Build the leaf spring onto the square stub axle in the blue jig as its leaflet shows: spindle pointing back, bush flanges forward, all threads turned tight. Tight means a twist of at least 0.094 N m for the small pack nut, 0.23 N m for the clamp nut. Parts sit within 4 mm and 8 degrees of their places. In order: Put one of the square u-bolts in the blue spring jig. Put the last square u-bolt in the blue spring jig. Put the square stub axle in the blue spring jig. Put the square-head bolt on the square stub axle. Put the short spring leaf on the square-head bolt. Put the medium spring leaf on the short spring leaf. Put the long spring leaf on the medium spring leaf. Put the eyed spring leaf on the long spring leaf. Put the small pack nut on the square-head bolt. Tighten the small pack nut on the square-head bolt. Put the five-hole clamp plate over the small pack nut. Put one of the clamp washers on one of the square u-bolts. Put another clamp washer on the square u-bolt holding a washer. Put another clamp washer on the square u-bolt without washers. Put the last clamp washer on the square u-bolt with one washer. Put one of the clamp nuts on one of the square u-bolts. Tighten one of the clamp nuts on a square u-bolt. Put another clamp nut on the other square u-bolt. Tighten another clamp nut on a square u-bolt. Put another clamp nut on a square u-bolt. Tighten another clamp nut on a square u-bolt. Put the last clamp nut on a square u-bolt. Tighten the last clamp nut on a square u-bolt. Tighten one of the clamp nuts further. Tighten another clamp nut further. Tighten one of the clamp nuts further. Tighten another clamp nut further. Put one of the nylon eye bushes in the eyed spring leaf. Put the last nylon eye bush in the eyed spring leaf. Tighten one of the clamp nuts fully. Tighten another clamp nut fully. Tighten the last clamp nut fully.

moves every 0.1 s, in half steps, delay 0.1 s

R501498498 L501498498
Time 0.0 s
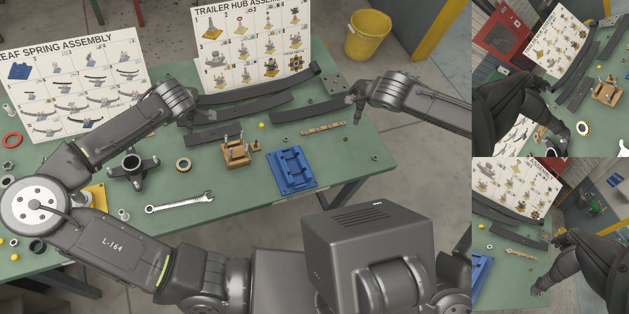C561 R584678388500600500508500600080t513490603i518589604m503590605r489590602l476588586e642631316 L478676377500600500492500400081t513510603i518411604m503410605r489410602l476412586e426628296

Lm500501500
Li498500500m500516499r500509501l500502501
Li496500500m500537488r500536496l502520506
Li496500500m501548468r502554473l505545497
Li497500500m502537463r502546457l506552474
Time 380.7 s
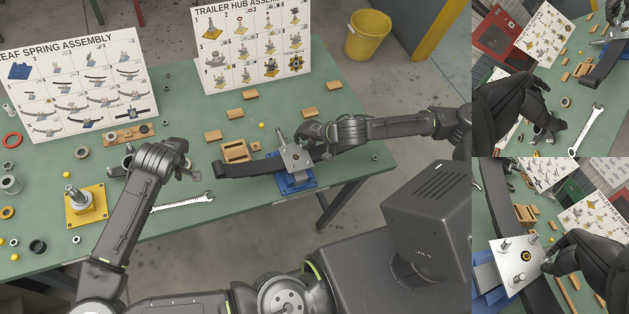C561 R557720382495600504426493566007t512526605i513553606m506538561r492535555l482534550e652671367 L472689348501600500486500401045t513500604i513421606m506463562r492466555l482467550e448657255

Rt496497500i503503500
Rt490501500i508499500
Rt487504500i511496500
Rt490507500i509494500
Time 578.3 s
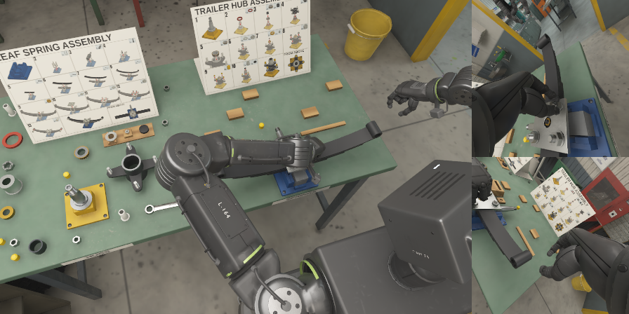C561 R619690394500600500433500574012t513522604i513557605m506537562r491534555l482533550e692655330 L561719368501600509427507432002t510473606i521455606m506463561r491465555l482467549e478647326

Lt497502499i500494500
Lt506505499i494493500
Lt512506500i489494500
Lt512505500i490496500
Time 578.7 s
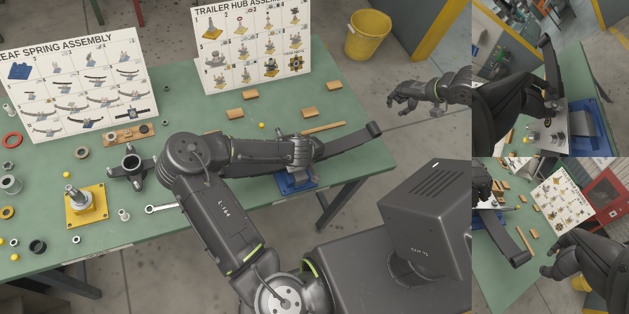C561 R619690395500600500433500574012t513522604i513557605m506537562r491534555l482533550e692655330 L561719369501600509427507432005t501474605i524450606m506463561r491465555l482467549e478647326

Lt508499500i494502500
Lt503493499i498507499
Lt501489499i501511499
Lt498491499i501510499
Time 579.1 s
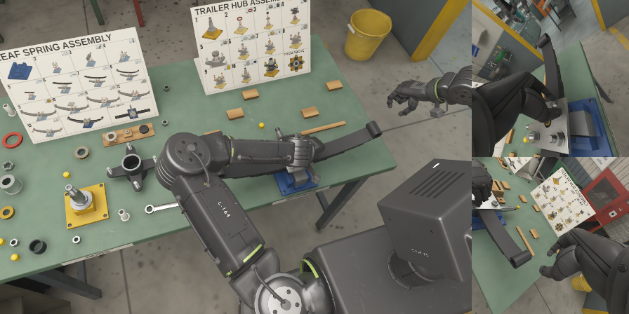C561 R619690395500600500433500574012t513522604i513557605m506537562r491534555l482533550e692655330 L561719369501600509427507432009t514477605i513447606m506463561r491465555l482467549e478647326

hold
Li501508498
Lt497492498i502508497
Li503508498
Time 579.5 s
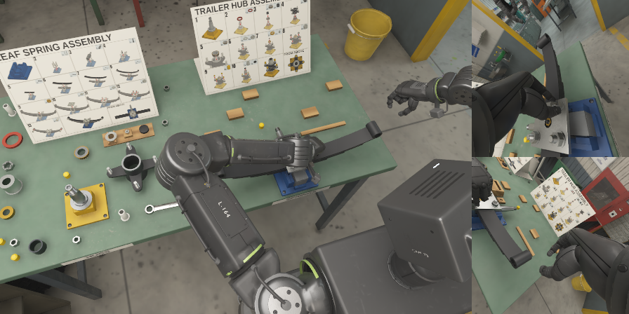C561 R619690395500600500433500574012t513522604i513557605m506537562r491534555l482533550e692655330 L561719369501600510427507432005t513475605i513450607m506463561r491465555l482467549e478647326

Lt496491498
Li503509498
Lt496491498i503509497
Lt496491498
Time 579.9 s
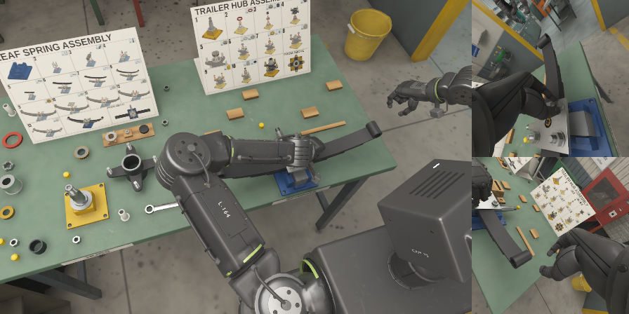C561 R619690395500600500433500574012t513522604i513557605m506537562r491534555l482533550e692655330 L561719369501600509427507432005t512474605i516450607m506463561r491465555l482467549e478647326

Lt498492498i501506498
Lt496496499i501501500
Lt494501499i503495500
Lt493503499i503494500
Lt495503499i501494500
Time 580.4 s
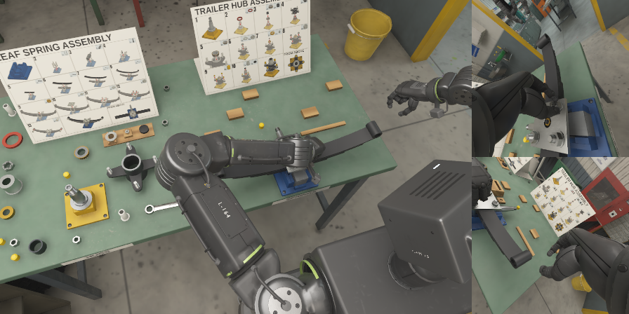C561 R619690395500600500433500574012t513522604i513557605m506537562r491534555l482533550e692655330 L561719368501600509427507432004t510474606i520452606m506463561r491465555l482467549e478647326

Lt502503500i497495501
Lt506503500i493497500
Lt508503500i493498500
Lt499499500i501500500
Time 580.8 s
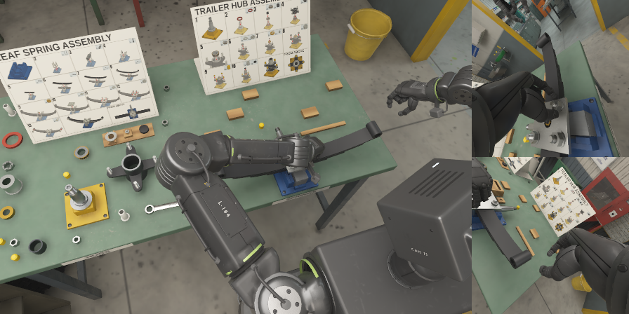C561 R619690395500600500433500574012t513522604i513557605m506537562r491534555l482533550e692655330 L561719369501600509427507432011t508478605i518445607m506463561r491465555l482467549e478647326

Lt500499500i500499500r500501500
Lt501499500i498498499m499500501
hold
hold
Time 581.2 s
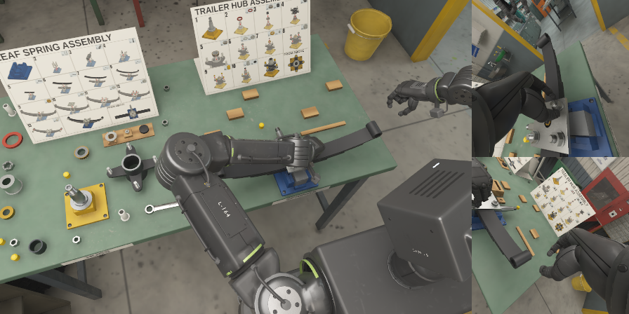C561 R619690395500600500433500574012t513522604i513557605m506537562r491534555l482533550e692655330 L561719369501600509427507432011t509478605i517445607m506463562r491465555l482467549e478647326

hold
Rt500498501i500503501
Rt500491502i500512502
Rt500480502i500519501
Rt500475500i499525499
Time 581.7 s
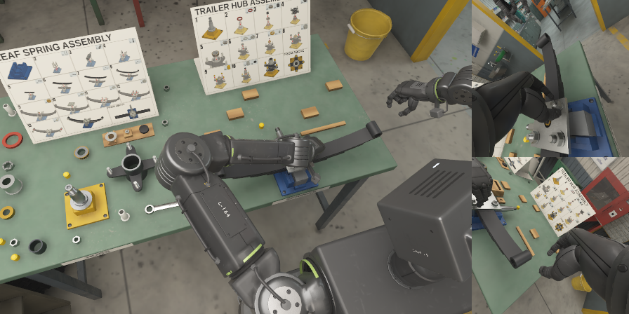C561 R619690395500600500433500574017t513519605i513561606m506537562r491534555l482533550e692655330 L561719369501600509427507432012t512478605i513443606m505463562r491466555l482467549e478647326

Rt500477498i500518498
Rt500485497
Ri501506498
hold
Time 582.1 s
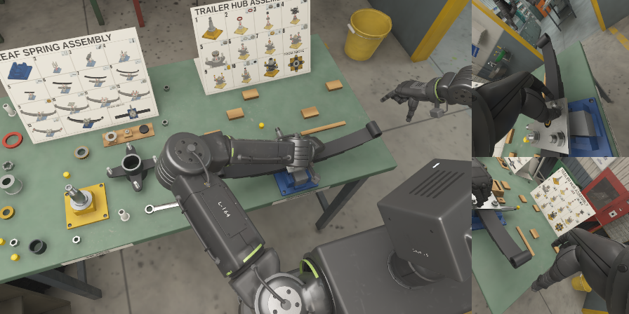C561 R619690395500600500433500574055t513493604i512585605m506537562r491534555l482533550e692655330 L561719369501600509427507432012t512478605i513443606m505463562r491466555l482467549e478647326

Rt500501500i500499500 Lt500497500i499502500l501501501
R487504494500496500500t500506501i500494499 L489486494500498500500t501496499i500502499
R468512490500490500500t500509499i500489491 L477470493t501492498i501507498m500500498r500500499l500500499
R442524486501480503500t500512493 L450458486500492500500t500498500i500503500m501500500r500500501l500499500e466460462
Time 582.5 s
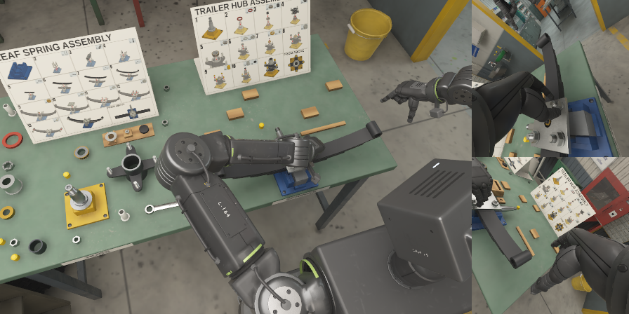C561 R619690395500600500433500574055t513492604i513583606m506537562r491534555l482533550e692655330 L561719369501600509427507432010t512476605i513444605m505463562r491466555l482467550e478647326

R419532483501474503500t500513488i500491487 L420454481498484499500t500497499i500503499m500500499r500501500l500500499e449460442
R406540479503468503500t500511488i500491493 L397456474496478499500t500497499i500503499m500500498r500500498l500500498e436464423
R397544476503464505500t501511492i501489496 L385460472496474499500t500502500i500499500m500500501r501500500l500501501e428470408
R393548475503462505500t501511496i501490498 L381464471496474499500t500498500i500502500m500500501r500499500l500500501
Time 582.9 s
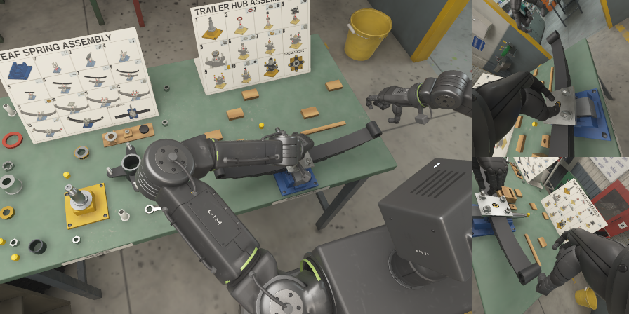C561 R609694393499600501424499565034t513506596i513570594m506537562r491534555l482533550e688651337 L551712367501600509431507428004t513472604i513448604m505463562r491466555l482467549e469641317

R390548476501462504500t501509498i501494499 L379466470496472501500t500498500i500502500m500500499r500500499l501500499
R390548476501464504500t500504500i500496500 L377466470496472501500m500500497r500500497
R390548476503464505500i500498500e418486573 L377466470494472500500t499503501i499497501m500501500r500501500l501500500
R391548474503462505500t500499500 L377466470494472500500i499497501m500500502r500500502l500500502e451524384
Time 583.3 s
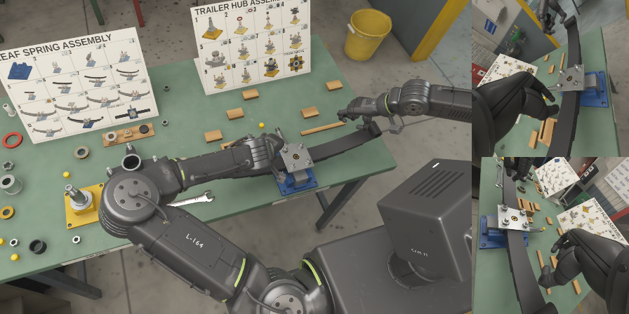C561 R588704389497600501410497544017t514518590i514559591m506537562r491534555l482533550e677647350 L528705362500600507446506416000t513470603i514451604m505463560r492466553l482467548e457638298

R393548475503462505500t500502500 L379464470496472501500m500500502r500500502l500500502e458532386
R398544476502464507500t500501499i500498499 L377466470496472501500t500502500m500500501r500500501e466538389
R408540479502468507500t500500499i500499500 L377466470496472501500m500500501r500500501e478534397
R428532483503476505500t500501500 L379466470496474501500e486536405
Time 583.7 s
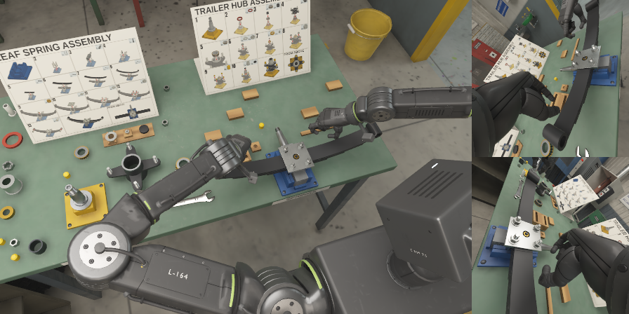C561 R568713385495600501403494523015t514519591i514558591m506537562r491534555l482533550e662647361 L506699357500600505461504408005t512474605i513448605m505464562r492466555l482467550e449643277

R447524488501482503500t500503499i500497499m500500499r500500499l500500499 L379464470496474501500e492536413
R467516492501488503500t501502500i500501500m500500501r500500501l500501500 L388466471494474500500
R483510495l500501500 L395470473494476500500
Rr500500501l500500501 L415476477496480501500
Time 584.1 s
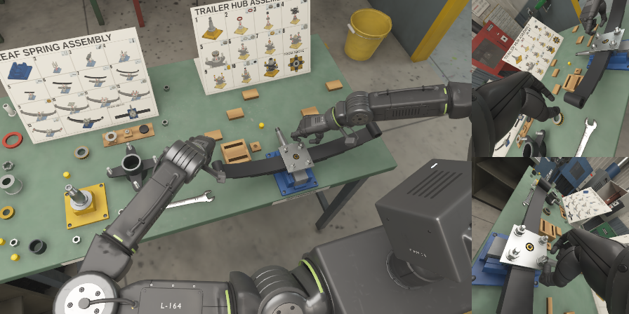C561 R557718383493600501401493510012t514521590i514556591m506537561r491534555l482533549e652649367 L485693352500600502476502403006t512474604i513448605m505464563r492466556l482467550e447650261

L434482483497484501500
L457488489
L479492493499494502500
hold
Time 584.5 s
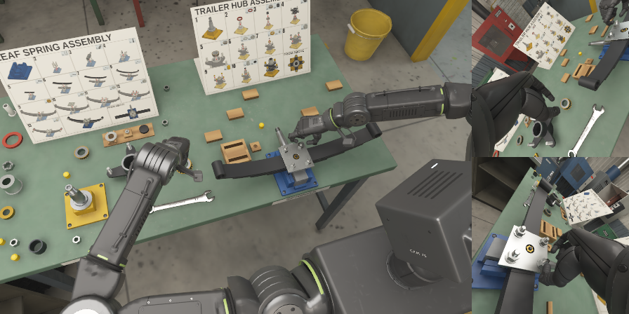C561 R556718383492600501401492509013t515521590i514558591m506537563r491534556l482533550e651650367 L473690349501600501485501401006t512474604i513448605m505464563r492466556l482467550e447654255

R501500498
hold
hold
hold
R503498499
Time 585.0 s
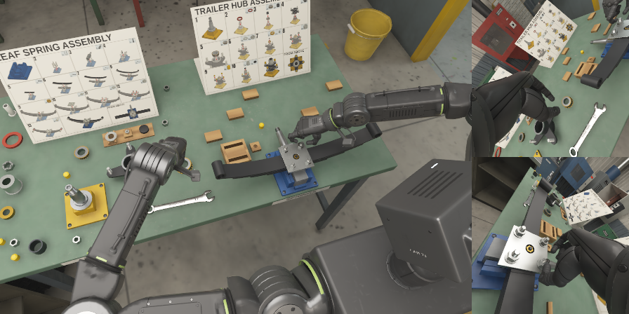C561 R556718383492600501401492509013t515521590i514558591m506537563r491534556l482533550e651650367 L471689349500600501487501401006t512474604i513448605m505464563r492466556l482467550e447654254

L504498499
hold
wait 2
R503512499 L503500499
R503524499
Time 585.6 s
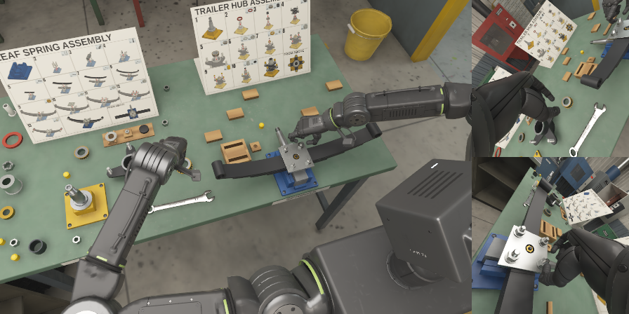C561 R556718383492600501401492509013t515521590i514558591m506537563r491534556l482533550e651650367 L471689349500600501487501401006t512474604i513448605m505464563r492466556l482467550e447654254

R504530499
R504526501
R504518499
hold
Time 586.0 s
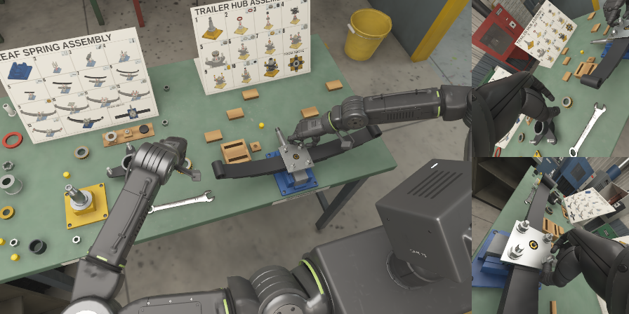C561 R557723383492600501401492509013t515521590i514558591m506537563r491534556l482533550e651652368 L471689349500600501487500401006t512474604i513448605m505464563r492466556l482467550e447654254

hold
hold
Rt500504500i500495500
hold
hold
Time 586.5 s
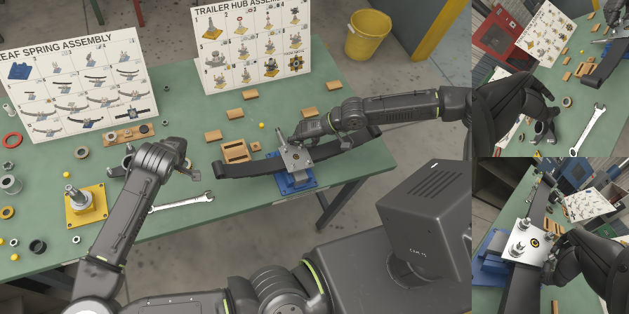C561 R557724383492600501401492509011t515522590i514556591m506537562r491534556l482533550e651653368 L471689349500600501487501401006t512474604i513448605m505464563r492466556l482467550e447654254

Rt500503500i501495500
Ri501495500
Ri500501500
Rt500502499i501495498l500500499
Rt501512494i502486492m500500498r500500498l500500498
Rt503521488i505478485m500500497l501500498
Rt504523485i506477482r500500497l501500498
Rt504524484i506476482m500500497l501501498
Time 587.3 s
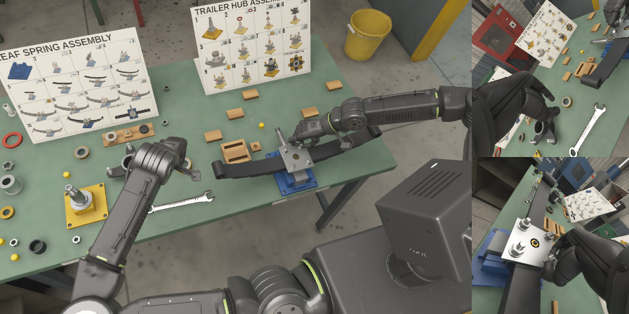C561 R557724383492600501401492509005t515526590i515552592m506537560r491534554l482533549e650653368 L471689349500600501487501401006t512474604i513448605m505464563r492466556l482467550e447654254

Rm500500497r500500498
Rr500500498l501500498
Ri506475481m500500497r500500498l500500498 L503498499
hold
Rm500500498r500500498l500500498
Rm500500498r500500498
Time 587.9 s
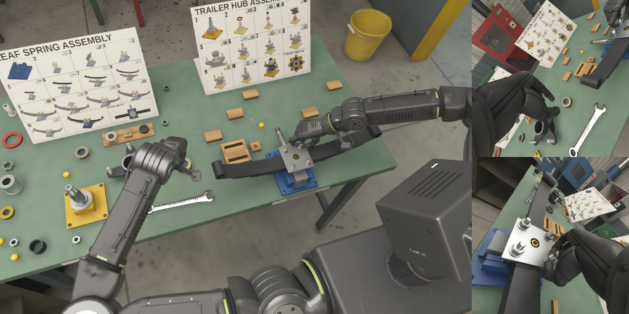C561 R557724383492600501401492509004t515527590i515552592m506537555r492534551l482534545e651653368 L471689349500600501487501401006t512474604i513448605m505464563r492466556l482467550e447654254

hold
hold
Rm500501499r500501498l500501499
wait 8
R501502498500512500500
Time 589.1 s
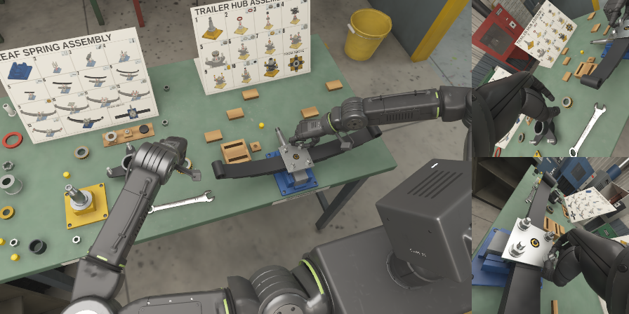C561 R557724383492600501401492509005t515527590i515552592m506538553r492535548l482534543e651653368 L471689349500600501487501401006t512474604i513448605m505464563r492466556l482467550e447654255

R499502496500524500500
R501502496500532500500
R501502496500532500500
R501502498500534500500
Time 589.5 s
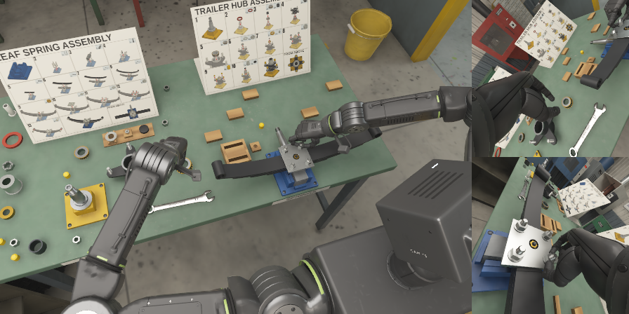C561 R557724383493600502403492522005t513527590i515552592m506538553r492535548l482534543e650652368 L471689349500600501487501401006t512474604i513448605m505464563r492466556l482467550e447654255

R501502498500534500500
R501502498500534500500
R501502498500534500500
R501502498500528500500
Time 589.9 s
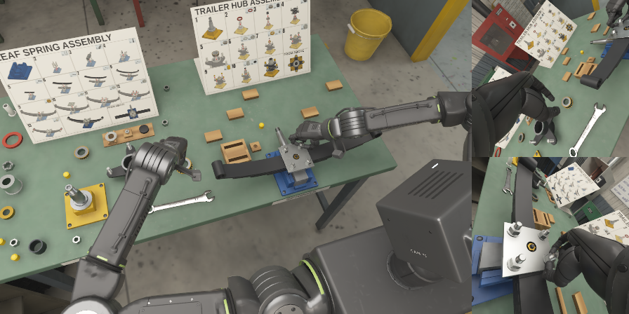C561 R557724383493600503409493541005t513527590i515552592m506538553r492535548l482534543e651655368 L471689349500600501487501401006t512474604i513448605m505464563r492466556l482467550e447654255

R501502498501520503500
R500502500501516503500
R502502501500514500500
R502502501500514500500
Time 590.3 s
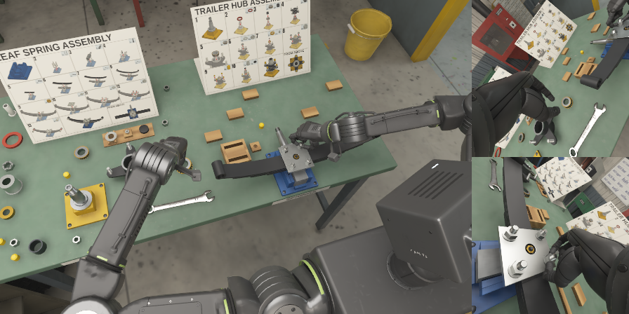C561 R557724383493600504415492551005t511527590i515552592m506538553r492535548l482534543e652658368 L471689349500600501487501401006t512474604i513448605m505464563r492466556l482467550e447654255

R502502501500512500500
R502502501500512500500
R502502501500512500500
R502502501500514500500
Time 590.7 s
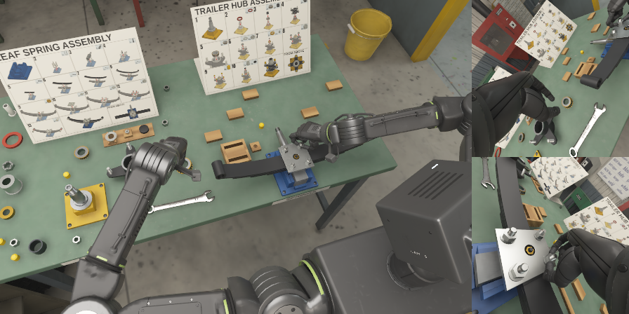C561 R557724383494600504418492557005t511527590i515552592m506538553r492535548l482534543e651659368 L471689349500600501487501401006t512474604i513448605m505464563r492466556l482467550e447654255

R502502501502514501500t508524483r500501499l500501499
R502502501500514500500
R502502501500514500500
R502502501500520500500e486506504
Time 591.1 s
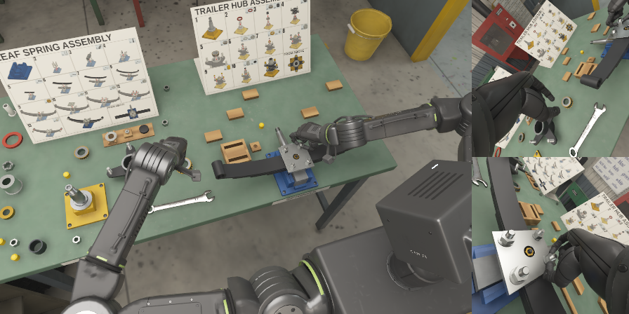C561 R557724383494600505422492562005t511527590i516552592m506538553r492535547l482535542e651661368 L471689349500600501487501401006t512474604i513448605m505464563r492466556l482467550e447654255

R502502501500528500500
R502502501502534501500
R502502501502534501500
R502502501500528500500t510524483r500501500
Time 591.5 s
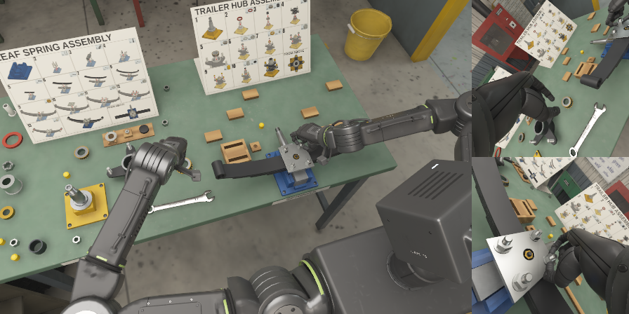C561 R557724383495600506433492574005t510527590i516552592m506538553r492535547l482535542e649662369 L471689349500600501487501401006t512474604i513448605m505464563r492466556l482467550e447654255

R502502501499520502500
R504502501499516502500
R504502501500514500500
R504502501500514500500
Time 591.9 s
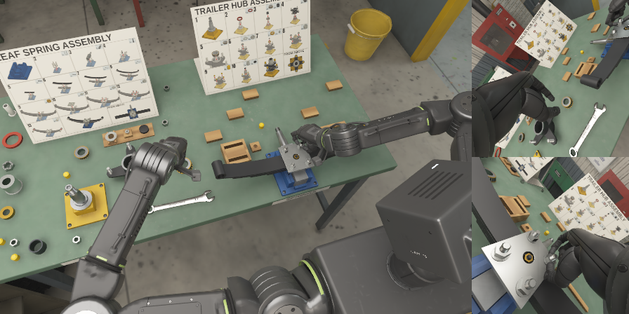C561 R557724383495600506441492581005t509527590i516552592m506538553r492536547l482535542e647663369 L471689349500600501487501401006t512474604i513448605m505464563r492466556l482467550e447654255

R503500499500498500500t512525482
hold
hold
hold
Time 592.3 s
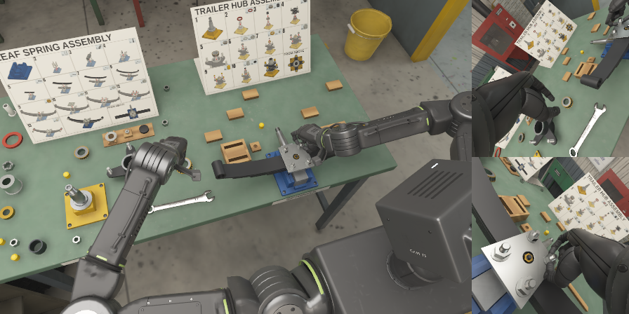C561 R557724383495600506441492580005t510527590i516553592m506538553r492536547l482535542e646663369 L471689349500600500487500401006t512474604i513448605m505464563r492466556l482467550e447654255

hold
R502500501502498501500t510521487i504478485
R504500501502492501500t505509496i501491496
R504500501500488500500t500499500i500501500
R504500501499486502500
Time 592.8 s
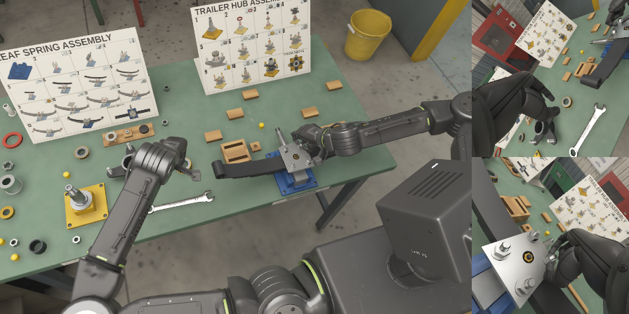C561 R557724383495600506439492579005t510527590i516552592m506538553r492536547l482535542e647663369 L471689349500600501487501401006t512474604i513448605m505464563r492466556l482467550e447654255

R504500501499486502500t499498500i499503500
R502500501500488500500t500497500i500503500
R503500499500492500500t500494501i500505500m500500501r500500501l500500501
Rt502496500i499504499m500499504r500499504l500499503
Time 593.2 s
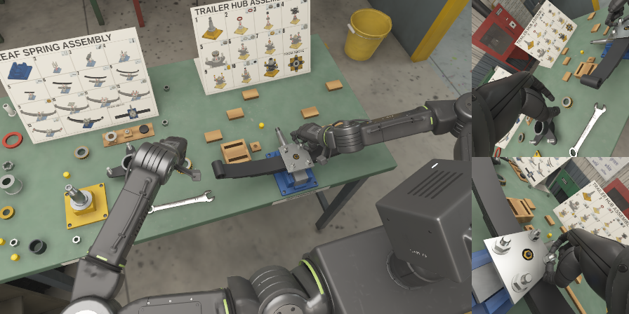C561 R557724383494600506432492573009t510525590i516555592m506538553r492536547l482535542e649663369 L471689349500600501487501401006t512474604i513448605m505464563r492466556l482467550e447654255

Rt503498500i499502499m500500505r500499503l501497503
R503496499m500500505r500498505l500499503
R503488499t502500500i499500500m500500505r499500503l501498503
R501480498r499501503
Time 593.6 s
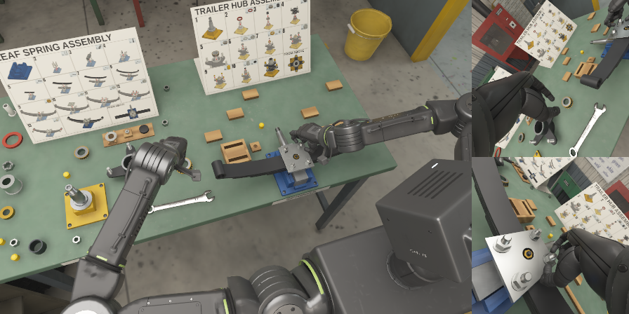C561 R557724383494600505431492572014t513521590i515558591m506537558r492535550l482533545e649663368 L471689349500600501487501401006t512474604i513448605m505464563r492466556l482467550e447654255

R501472498t501500500m500499503r500500502l500500504
R501470498r500500502
R503478499l500500501
Rr500499501l500500501
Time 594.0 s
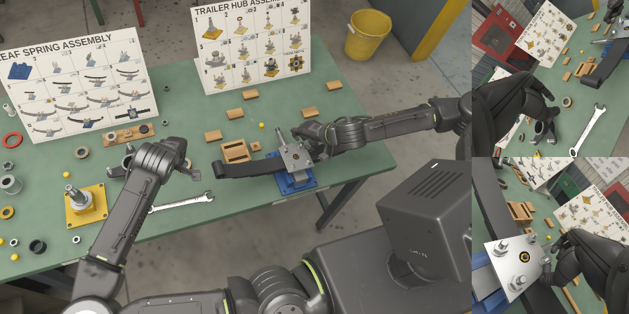C561 R557720383494600505431492572014t514521590i514558592m506537562r492535554l482533549e650661368 L471689349500600501487501401006t512474604i513448605m505464563r492466556l482467550e447654255

hold
R503498499
Rr500500501
R501496496l501500500
R499484491e497486501
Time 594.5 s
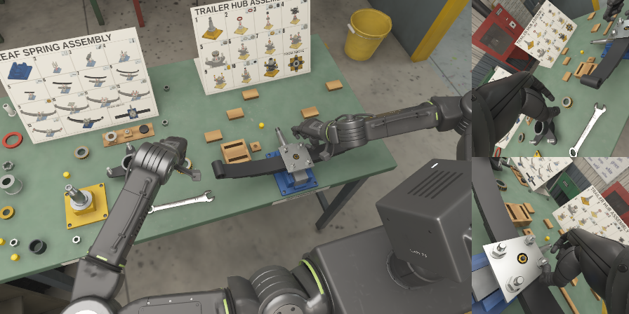C561 R557718383494600505431492572014t514521590i514558592m506536562r492534555l482533550e650660368 L471689349500600501487501401006t512474604i513448605m505464563r492466556l482467550e447654255

R492472479500498500500e491476503
R482470457500496500500
R472478435502494501500
R468494423500494500500
